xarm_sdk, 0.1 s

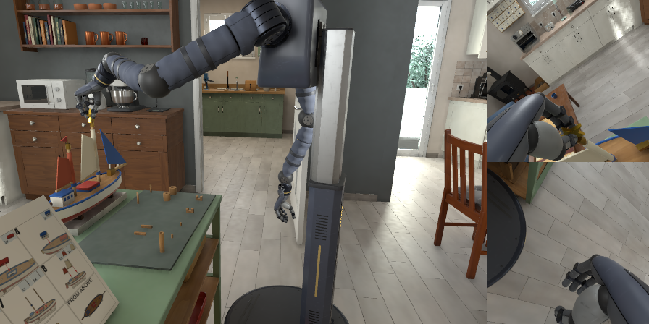R 88 -339 576, -56 -15 -81, 83 -6 -56, 31, tips 15 24 124, 21 70 125, 4 70 125, -12 70 122, -28 73 110. L 730 204 1116, 11 -4 -99, -96 -26 -9, 0, tips 15 -40 124, 23 -54 125, 5 -54 125, -10 -43 56, -22 -42 51. Base. Camera -230 1140 1286, 34 -90 -27, -93 -36 1
right.set_servo_cartesian([88.2, -339.0, 576.3, -145.5, 9.2, 92.3])
right.set_gripper_position(272)
right.move_thumb(15.1, 24.0, 124.0)
right.move_index(20.9, 69.6, 125.1)
right.move_middle(4.1, 69.9, 124.8)
right.move_ring(-12.4, 70.4, 121.7)
right.move_little(-27.7, 72.7, 109.6)
left.set_servo_cartesian([729.5, 204.0, 1115.5, -174.7, -3.7, -75.2])
left.set_gripper_position(0)
left.move_thumb(15.2, -39.9, 123.8)
left.move_index(23.2, -54.4, 125.5)
left.move_middle(5.5, -54.2, 124.6)
left.move_ring(-10.1, -43.3, 55.5)
left.move_little(-21.8, -41.5, 50.8)
base.move(0.0, 0.0, 0.0)

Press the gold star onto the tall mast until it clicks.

right.set_servo_cartesian([88.1, -339.2, 576.5, -145.5, 9.2, 92.3])
right.set_gripper_position(276)
right.move_thumb(15.2, 23.7, 124.0)
right.move_index(20.9, 69.7, 125.1)
right.move_middle(4.1, 70.0, 124.9)
right.move_ring(-12.5, 71.2, 121.7)
right.move_little(-27.5, 72.7, 109.6)
left.set_servo_cartesian([729.6, 203.6, 1119.2, -174.8, -3.7, -75.1])
left.move_thumb(20.9, -77.7, 101.9)
left.move_index(19.1, -34.1, 115.4)
left.move_middle(4.9, -36.1, 113.7)
left.move_ring(-10.2, -43.5, 55.3)
left.move_little(-21.4, -41.5, 50.8)
